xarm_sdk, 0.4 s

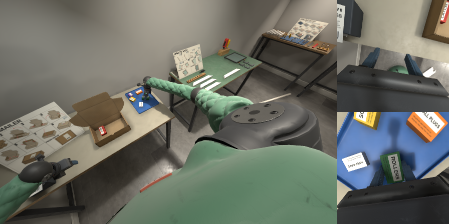R 926 -363 22, 15 21 -97, 81 -59 0, 45. L 582 318 146, 37 0 -93, -1 -100 0, 70. Base. Camera 124 -44 844, 49 -38 -79, -60 -80 1
right.set_servo_cartesian([926.2, -363.2, 21.6, -179.8, -14.9, 54.0])
right.set_gripper_position(350)
left.set_servo_cartesian([581.6, 318.0, 145.9, -180.0, -21.8, -0.4])
left.set_gripper_position(538)
base.move(0.0, 0.0, 0.0)

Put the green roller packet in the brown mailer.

right.set_servo_cartesian([884.8, -318.1, 74.8, -180.0, -14.8, 45.3])
right.set_gripper_position(264)
left.set_servo_cartesian([581.3, 317.5, 146.3, -180.0, -21.8, -0.4])
base.move(0.2, 0.0, 0.0)
